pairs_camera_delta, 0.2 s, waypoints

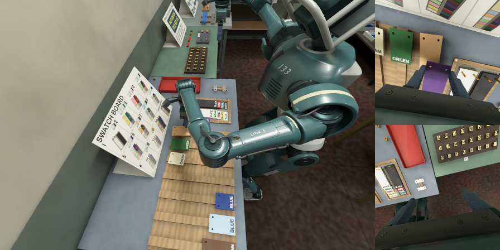R 171 -497 912, 5 61 79, 13 -79 60, 110. L 2 -23 835, 6 62 79, 13 -79 60, 57. Base. Camera 1515, -5 -61 -79

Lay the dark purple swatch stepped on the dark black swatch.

R: position x=+0 y=+0 z=+0 rotation rx=-0.1 ry=+0.0 rz=+0.0 | L: position x=+15 y=-40 z=+30 rotation rx=+0.3 ry=-0.1 rz=+0.1 grip=-11 | base forward=+0 left=+0 turn_left=+0.0
